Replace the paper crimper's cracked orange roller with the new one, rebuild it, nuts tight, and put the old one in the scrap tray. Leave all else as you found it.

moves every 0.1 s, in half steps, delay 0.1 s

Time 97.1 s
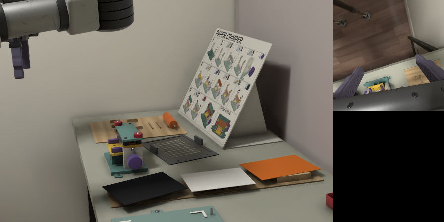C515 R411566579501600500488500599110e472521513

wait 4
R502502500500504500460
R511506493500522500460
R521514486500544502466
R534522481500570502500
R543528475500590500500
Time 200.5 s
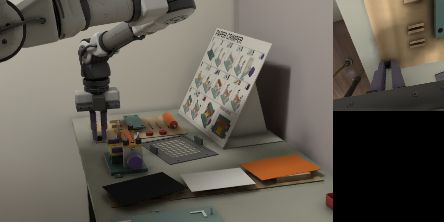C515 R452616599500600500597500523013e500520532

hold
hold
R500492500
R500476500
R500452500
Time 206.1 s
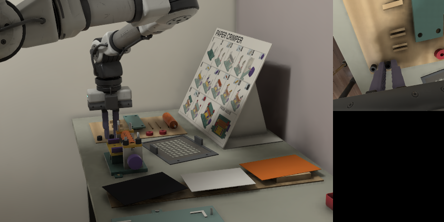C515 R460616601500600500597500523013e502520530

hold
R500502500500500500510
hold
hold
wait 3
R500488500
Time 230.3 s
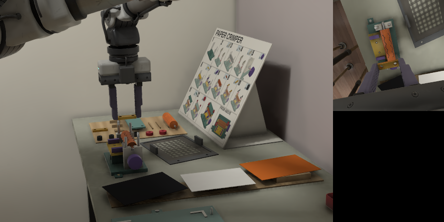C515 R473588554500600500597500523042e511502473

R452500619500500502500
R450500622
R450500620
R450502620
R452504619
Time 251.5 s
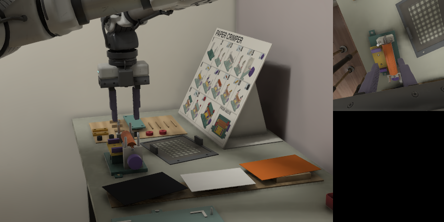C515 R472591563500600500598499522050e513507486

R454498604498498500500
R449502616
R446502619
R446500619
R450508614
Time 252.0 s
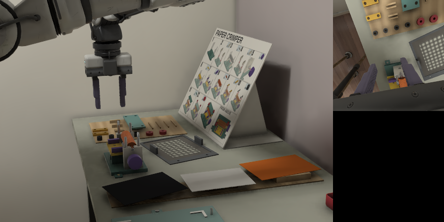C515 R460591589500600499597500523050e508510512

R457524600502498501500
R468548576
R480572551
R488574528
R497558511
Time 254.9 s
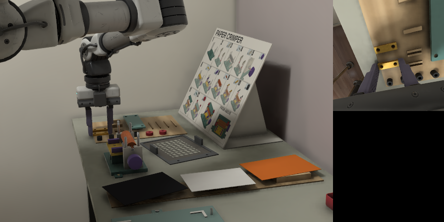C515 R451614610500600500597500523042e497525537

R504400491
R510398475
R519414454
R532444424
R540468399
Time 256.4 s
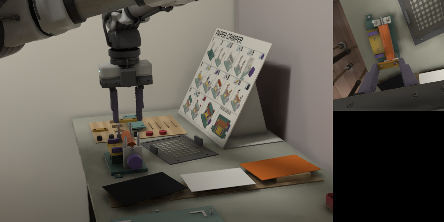C515 R477589546500600500597500523042e510505465

R504520493
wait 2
R500500500
hold
R500502500500498500500
R500504500500496500500
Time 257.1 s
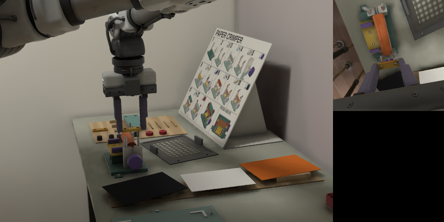C515 R477593544500600500597500523042e510506465

R500508500
R500510500
R502510500
R502510500
R500510498
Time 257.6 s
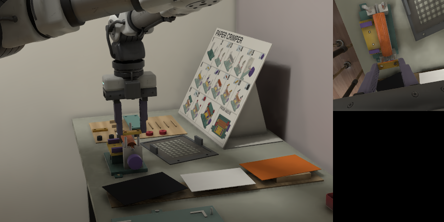C515 R477595544500600500597500525042e511507465

R500510498
R500510498
R501512498
R501514498
R501512498
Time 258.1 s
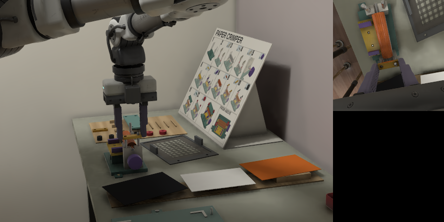C515 R477598544500600501597500524042e511509465

R501510498
R501510498
R500512498
R500512498
R500510500
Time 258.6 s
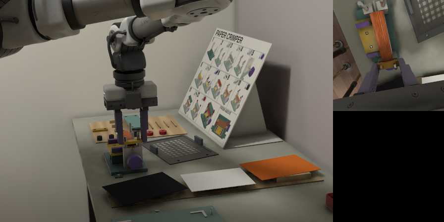C515 R477601544500600500597500524042e512511466

R502510500
hold
hold
R500500500
hold
hold
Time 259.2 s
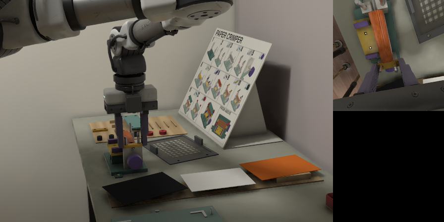C515 R477602544500600500597500525042e512511467

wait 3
R500500500500500500510
R500500500500500500509
hold
hold
R500492500
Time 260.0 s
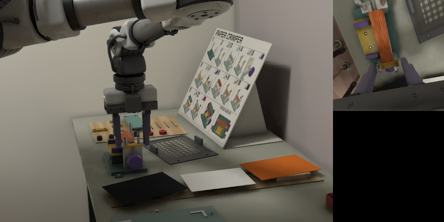C515 R477602544500600500597500525052e512511467

R500474500
R498458500
R497446505
R491452521
R483470548
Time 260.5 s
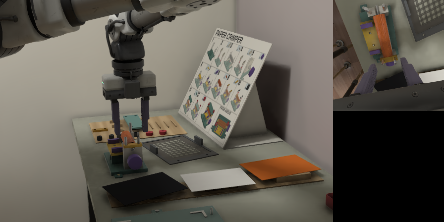C515 R477592546500600500597500524051e511505467

R472490577
R461498605
R454500619
R453500625
R454500627
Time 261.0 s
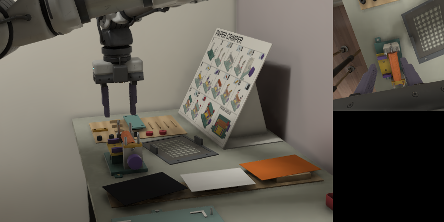C515 R467590572501600500597500525051e512508497

R451500626500502502500
R451500626
R453500625
R456506620
R462522609
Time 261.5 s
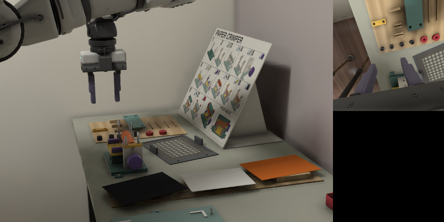C515 R455591605500600499597500524051e501513529

R471542588
R480568559
R490576534
R498564515
R501540504
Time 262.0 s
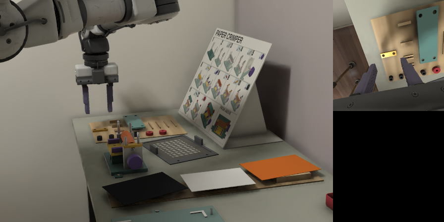C515 R450606619500600499597500524051e492523543

R502520500
R502508500
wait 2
R500500500
hold
R500508500
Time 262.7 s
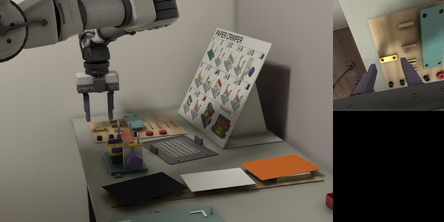C515 R450608619500600500597500524051e492525543

R500522500500502500500
R500534500
R500536500
R498528500
R498514500
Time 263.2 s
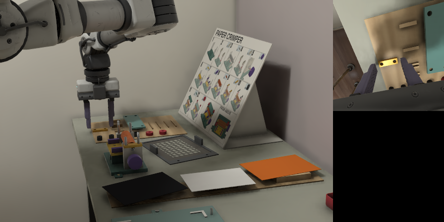C515 R450615619500600500597500523051e491528544

hold
hold
R500500500500500500486
hold
hold
hold
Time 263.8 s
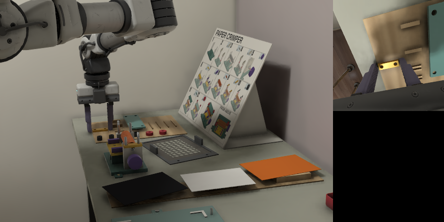C515 R450616619500600500597500523042e491529544

hold
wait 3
R500482500
R500460500
R501426498
R502404493
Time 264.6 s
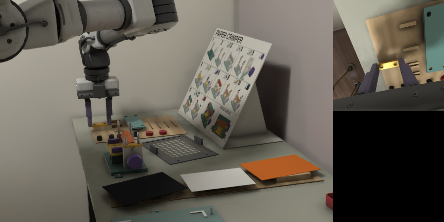C515 R450608619500600500597500523042e492524543

R511400477
R518414458
R532442432
R541466409
R549486391
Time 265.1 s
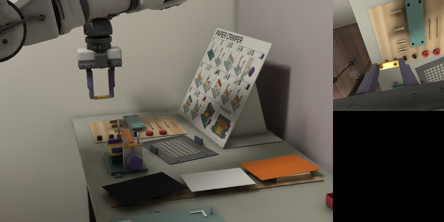C515 R456589605500600501597500523042e501512529

R551494384
R552500381
R551502384
R543504402
R534508423
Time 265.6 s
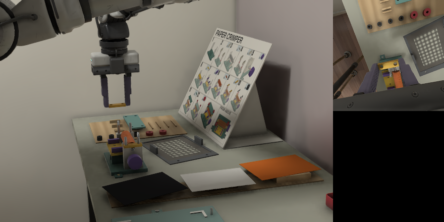C515 R468589578500600500597500523042e510508505

R521518453
R511526477
R502520493
hold
hold
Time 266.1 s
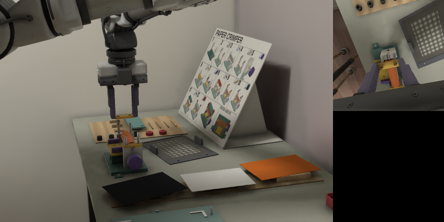C515 R471593570500600500597501523042e512509493

hold
R500502502
R500504502500498498500
R500506500500496498500
R500508500
R500510500
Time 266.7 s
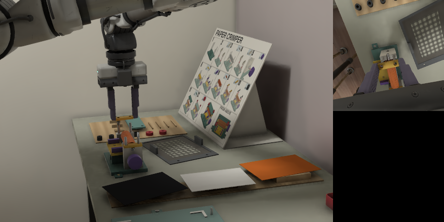C515 R471594570501600500597500525042e512509494

R500510502
R500510502
R500510500
R500510500
R500510500
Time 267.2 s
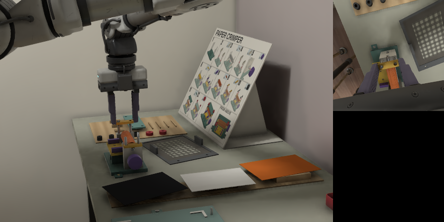C515 R472597570501600499597500525042e513511495

R500510500
R500510500
R500510500
R500510500
R500512500
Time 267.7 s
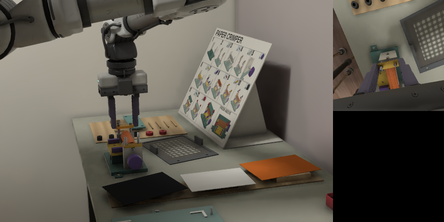C515 R471599570500600500597500525042e513512495

R500512500
R500510500
R500510498
R500508498
hold
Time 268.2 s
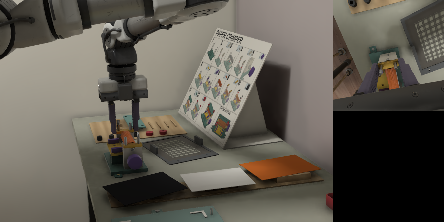C515 R471602570500600500597500525042e513513496

hold
R500502500500500500510
R500502500500500500508
hold
hold
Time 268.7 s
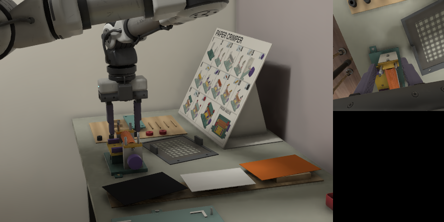C515 R471602570500600500597500525052e513514495

R500494500
R500476500
R500458502
R501446504
R502450516500500500473
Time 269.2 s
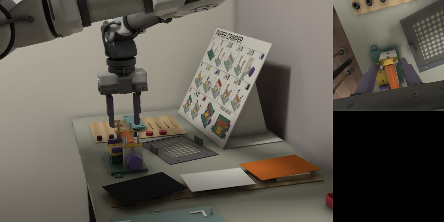C515 R471595570500600500597500524050e513510494

R505466542
R508486572
R511498600500502502500
R513506614
R512520611500502500500
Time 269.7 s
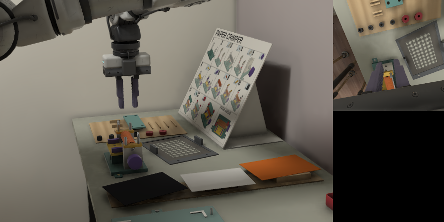C515 R474591590500600500597500524023e509511510

R511540592
R508566564
R505576538
R502564516
R501540504
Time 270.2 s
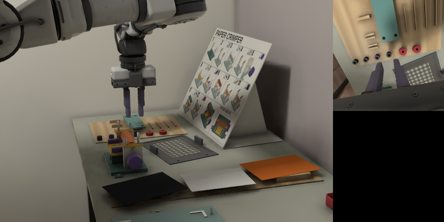C515 R476605605500600499597500523023e505521524

R500520500
R500510500
R500504500
hold
hold
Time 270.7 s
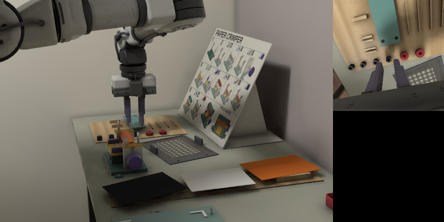C515 R476608605500600500597500523023e505523524

hold
R500516500
R500532500
R500538500
R500532500
R500520500
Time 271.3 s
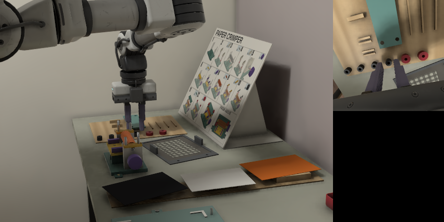C515 R476614605500600500597500523023e505526525

hold
hold
R500498500500500500487
hold
hold
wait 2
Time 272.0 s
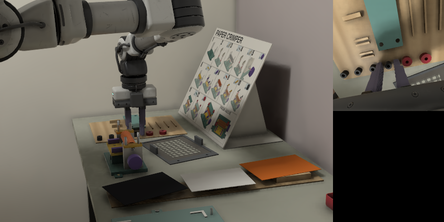C515 R476616605500600500597500523013e505527525

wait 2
R500500500500500500497
R500500500500500500497
R500500500500500500497
R500500500500500500497
R500500500500500500497
R500500500500500500497
R500500500500500500497
R500500500500500500497
R500500500500500500497
R500500500500500500497
R500498500500500500497
R500482500500500500497
R500458500500500500497
R501422496500500500497
R501396489500500500497
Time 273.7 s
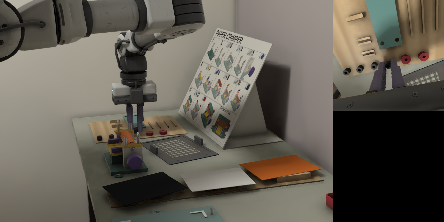C515 R476610605500600500597500523013e505522523

R503396470500500500497
R505416445500500500497
R508446411500500500497
R512472385498500500497
R514490368498500500506
